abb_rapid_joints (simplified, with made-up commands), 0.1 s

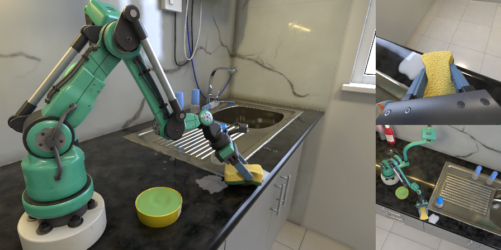R joints -27 41 153 -30 59 -131, 405 121 43, 65 -15 -74, -23 -97 0, 41. Camera 185 -375 342, 12 94 -32, 99 -12 2
MoveAbsJ [-27.3,41.5,152.9,-30.4,59.3,-131.2], v10, fine, tool0;
g_MoveTo 41.3;

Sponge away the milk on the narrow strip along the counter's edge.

MoveAbsJ [-25.4,41.4,152.4,-23.7,54.1,-143.3], v300, fine, tool0;
g_MoveTo 38.9;
